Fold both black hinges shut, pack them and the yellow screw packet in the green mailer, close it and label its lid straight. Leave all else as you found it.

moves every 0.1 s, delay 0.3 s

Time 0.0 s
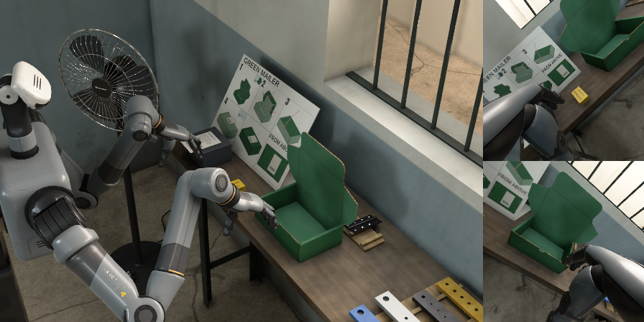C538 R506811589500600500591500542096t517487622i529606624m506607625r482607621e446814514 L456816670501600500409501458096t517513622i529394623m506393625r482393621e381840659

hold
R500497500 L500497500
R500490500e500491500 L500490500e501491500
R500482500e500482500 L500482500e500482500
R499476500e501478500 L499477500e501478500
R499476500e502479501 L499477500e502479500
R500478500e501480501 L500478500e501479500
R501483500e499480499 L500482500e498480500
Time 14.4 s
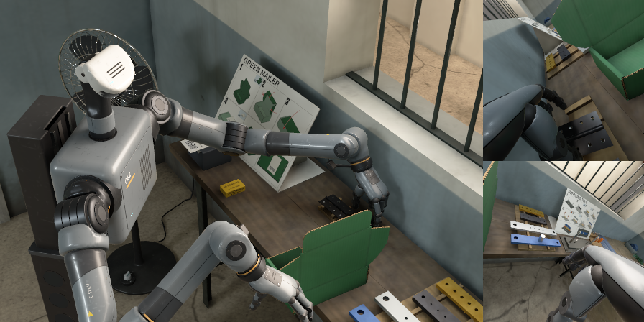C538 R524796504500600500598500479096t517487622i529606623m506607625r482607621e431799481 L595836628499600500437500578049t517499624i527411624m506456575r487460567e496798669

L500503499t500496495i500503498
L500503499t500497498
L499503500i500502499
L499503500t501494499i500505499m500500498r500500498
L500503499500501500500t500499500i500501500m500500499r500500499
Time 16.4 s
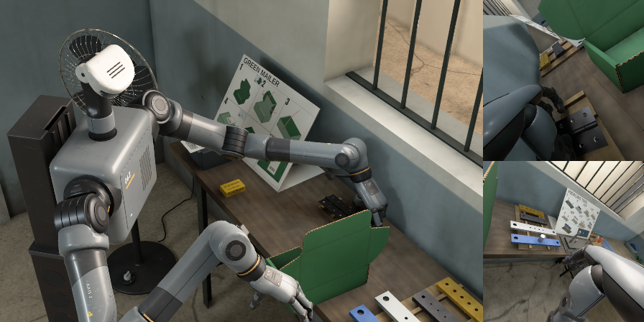C538 R524796504500600500598500479096t517487622i529606623m506607625r482607621e431799481 L595845627500600499439500580023t517480608i526426609m506456575r487460567e496800666

L499504500494500496500
L500505500493500497500t501501500
L500506499493500497500
L500506499493500497500
hold
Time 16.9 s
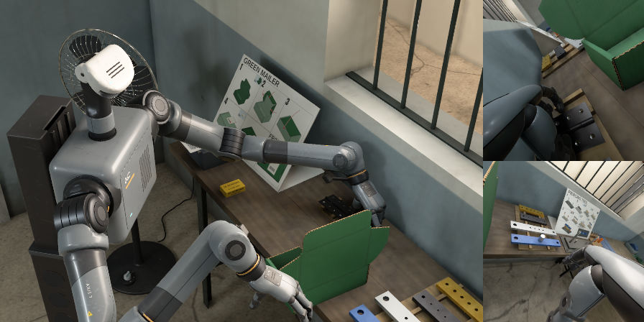C538 R524796504500600500598500479096t517487622i529606623m506607625r482607621e431799481 L595847627504600492440509579023t517480607i526426609m506456575r487460567e494802667

hold
Lt500501502
hold
Lt500499502i500503500
L500506499500499500500t500496501i500505500
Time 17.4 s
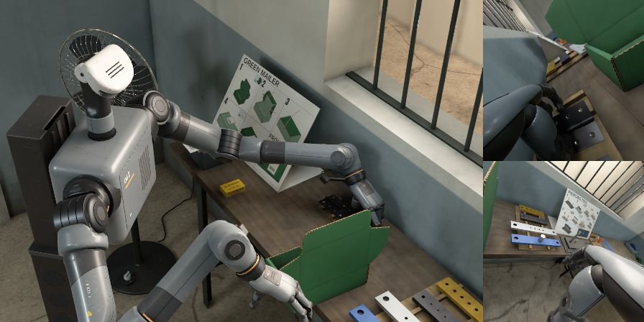C538 R524796504500600500598500479096t517487622i529606623m506607625r482607621e431799481 L595848627508598484440518578023t517481606i526426609m506456575r487460567e492804668

L499507500501498501500t500497501i500502500
L498508501501497501500t500496500i500503499m500500499r500500499
L498507501501497501500t501492499i500507497m500500497r500500497
L498507501498498500500t501488498i499511495
L499506501495499498500t501486497i499512495m500500497r500500497
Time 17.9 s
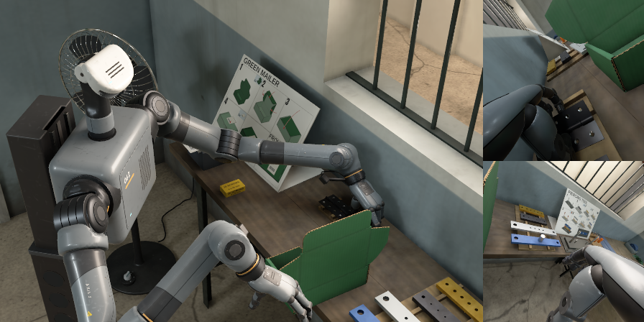C538 R524796504500600500598500479096t517487622i529606623m506607625r482607621e431799481 L595848627508598485438517577019t517479607i526430609m506456575r487460567e491805669

L498505501494499497500t501487497i499510496m500500497r500500497
L498505501493499497500t501487496i499510496m500500497r500500497
L499505501492499497500t502486495i499510496m500500497r500500497
L499504501491498497500t502485494i499510497m500500497r500500497
L499505501491498497500t502490497i499509497m500500497
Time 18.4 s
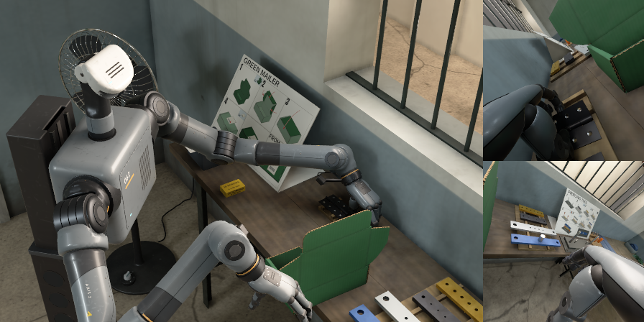C538 R524796504500600500598500479096t517487622i529606623m506607625r482607621e431799481 L594848628512597479437524574010t517472607i525438606m506455570r487460562e488807670

L499504502491498497500t501492499i499509497m500500497r500499497
L498505502493497498500i499510496
L498505502496497500500t501492499i499511495m500500498
L498505502498497501500t501491498i499511494r500499499
L499506502498497501500i499512494
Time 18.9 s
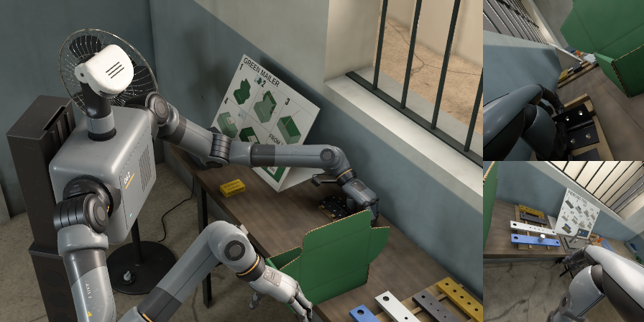C538 R524796504500600500598500479096t517487622i529606623m506607625r482607621e431799481 L594847628520591465436539566000t518462603i525443606m506455565r487459558e484811671

L499506501498497501500t502490497r500499499
L498506501498498501500
L499507501499499501500
Lt502490496i499512493
hold
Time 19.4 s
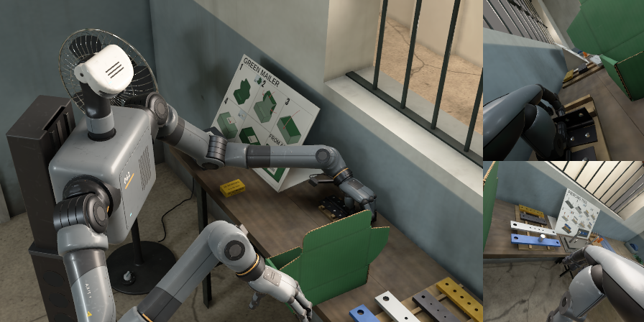C538 R524796504500600500598500479096t517487622i529606623m506607625r482607621e431799481 L593847629522590462433542561000t518460605i525446607m506455563r486458556e481813672

hold
L500502500
L500498500
L500495500
L499491500t502488494i499512492
L499488500
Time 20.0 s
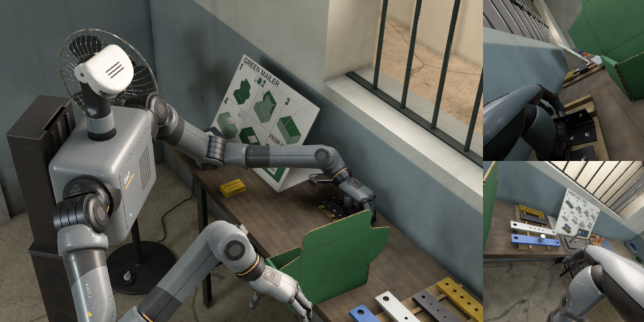C538 R524796504500600500598500479096t517487622i529606623m506607625r482607621e431799481 L593847630522590462432542560000t517460605i525446607m506455563r486457556e480813673

L500488500500498500500
L500487500501492501500
L499487500502486501500
L499491499501483501500
L499495497501482501500
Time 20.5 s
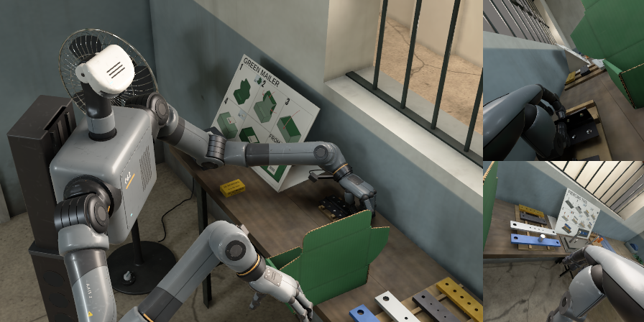C538 R524796504500600500598500479096t517487622i529606623m506607625r482607621e431799481 L593842630522590462431542559000t517460606i525447607m506455563r486457556e480813674

L501498496502482501500
L502499495501483501500
L502499494501482501500
L501499494502482501500
L501499494502482500500
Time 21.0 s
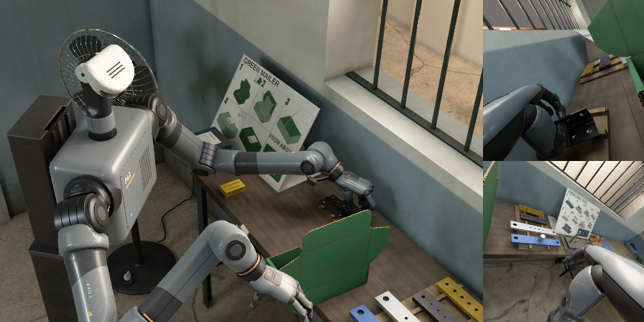C538 R524796504500600500598500479096t517487622i529606623m506607625r482607621e431799481 L593838629529591472415538536000t517460606i525447607m506455563r486457556e473819670

L502500494501482501500
L502500493501482501500e500503475
L502500494501482501500e502501483
L502500495501482501500e505499488
L501501495501482501500e507497490
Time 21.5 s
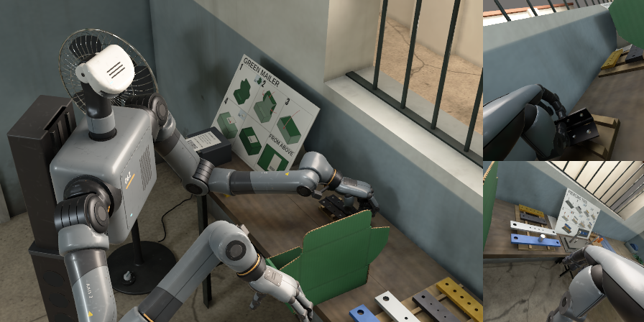C538 R524796504500600500598500479096t517487622i529606623m506607625r482607621e431799481 L594838627535592484407536506000t517460606i525447607m506455563r486457556e470824655

L501500495501482501500e509495492
L502500495501483501500e511494493
L502501496501483502500e513493494
L501501496500482502500e515491494
L501501496500482501500e516489493
